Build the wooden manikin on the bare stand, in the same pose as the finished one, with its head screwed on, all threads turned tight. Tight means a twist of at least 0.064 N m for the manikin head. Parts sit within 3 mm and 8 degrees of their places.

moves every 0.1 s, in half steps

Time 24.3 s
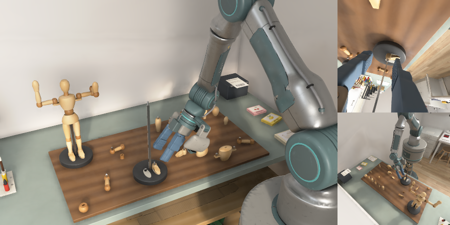C531 R495693496449582475543500410050e546555474

R563490605500512500500
R568488612501512498500
R569488614503512499500
R568490611503512499500
R567490611503512499500
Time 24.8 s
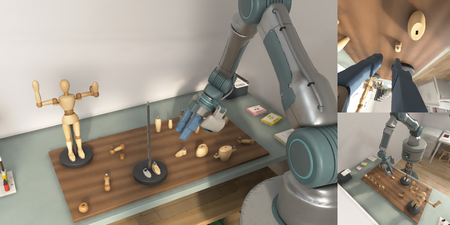C531 R512691525447583481533500406028e560560483

R566490613501512498500
R566490613501512498500
R567490613503514499500
R567488613502514499500
R566488612502512499500
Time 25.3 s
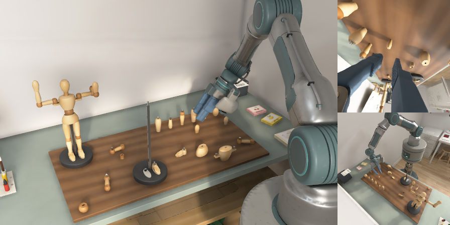C531 R529689555446583487523499403028e571570492

R562490609502512500500
R558490599502512500500
R552490588502510498500
R540492572502508498500
R529498557502506500500
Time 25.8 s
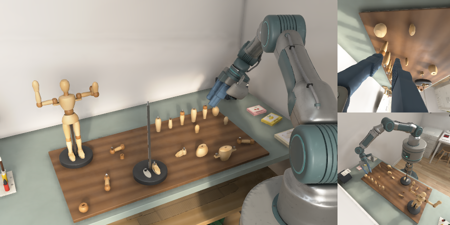C531 R543687578446584491515500401028e580586499

R514510541502506500500
R499520524
R487522508
R488516498
R492506497
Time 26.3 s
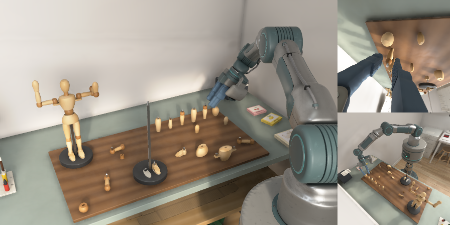C531 R542692583446584493513500401028e580595502

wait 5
R497496496
hold
hold
R499498496
hold
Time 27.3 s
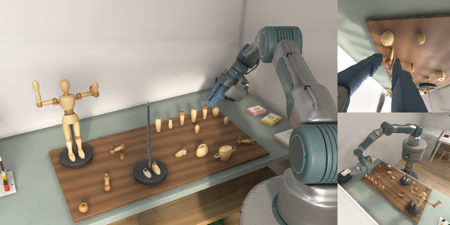C531 R542692583446584493513500401028e580594502

hold
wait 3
R494510497
R488524498498500498500
R480534497
R476532497
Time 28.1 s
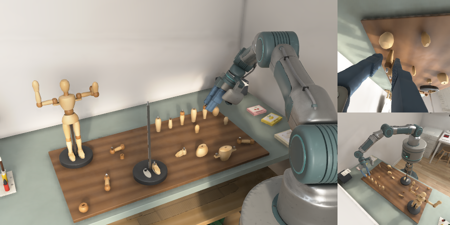C531 R539697583447584492513499401028e578599503

R480524496
R486514496
R494506497
hold
hold
R500496498500500500485
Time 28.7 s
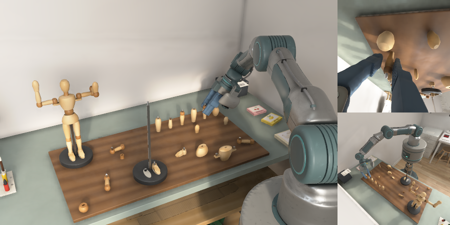C531 R537701583447584492513499401028e577602503

hold
hold
R499496496
hold
hold
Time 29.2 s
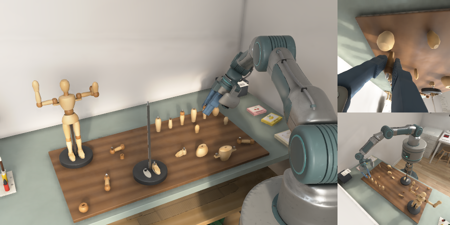C531 R537700583447584492513499401018e577602503

R500494498502500500495
R500484498
R500472496
R499460496
R498454498
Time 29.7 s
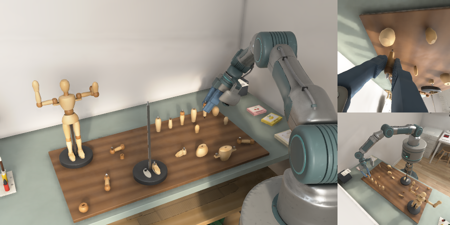C531 R537696583447584493513500401018e577598503

R498460498
R499474496
R499486496
hold
hold
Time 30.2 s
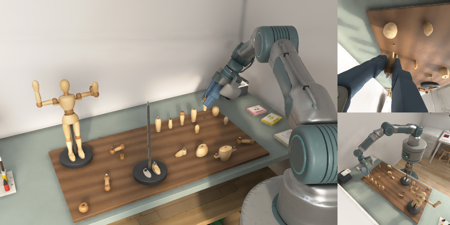C531 R537690583447584493513500401018e577594502

R494494483
R488490466
R476484436
R465480411498500500500
R455476392
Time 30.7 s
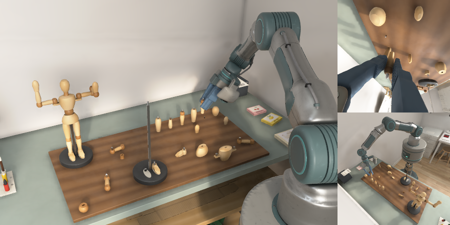C531 R533688572446584493513500401018e575581497

R452474383
R450474379498498498500
R448474379
R446476379
R446480381
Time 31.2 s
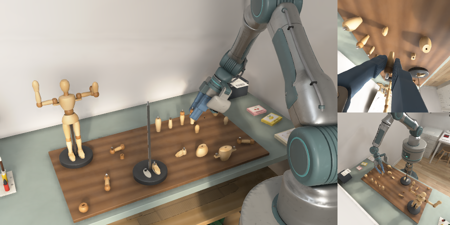C531 R520683542447585493513500401018e567558484

R442484382
R435488385
R431494387496500500500
R429498391
R427502399
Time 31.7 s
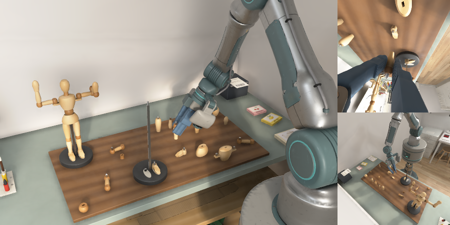C531 R503681513447585492513498401018e556547471

R430506408
R439506419
R449506432498500502500
R463510450
R476516465
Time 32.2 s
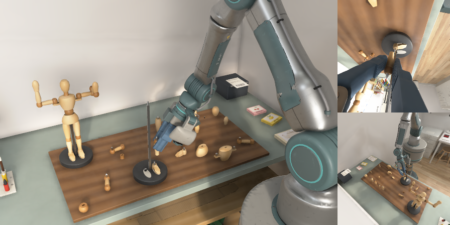C531 R488683494447584491512498401018e546545463

R488518481
R497516492
R502508498
hold
hold
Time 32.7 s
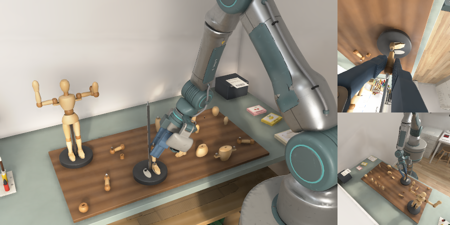C531 R486687492447584491513497401018e543547464

R502498498
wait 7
R506498501
hold
hold
hold
hold
hold
hold
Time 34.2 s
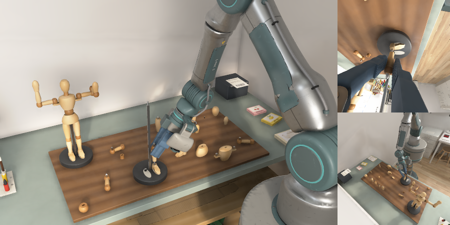C531 R487687492447584491513497401018e543547464

R502502500500500502500
R502506500
R502506500500500502500
R502504500
R502504498
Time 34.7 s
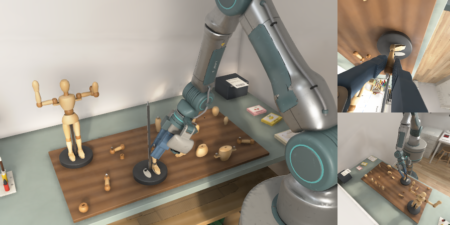C531 R487689493446584491513497401018e543548466

R502504498
hold
hold
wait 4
R502502498
R502508498
